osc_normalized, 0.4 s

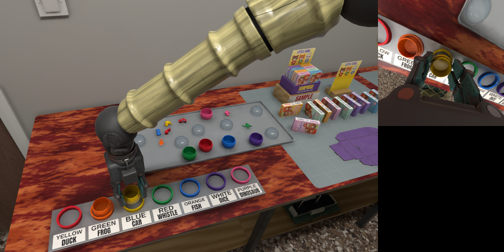R 646 139 72, -1 0 -100, 9 -100 0, 47. Camera 238 147 647, 70 -29 -66, -35 -94 3

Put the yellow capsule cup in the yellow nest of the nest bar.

[-0.001, 0.000, -0.079, 0.000, 0.000, 0.000, 0.22]
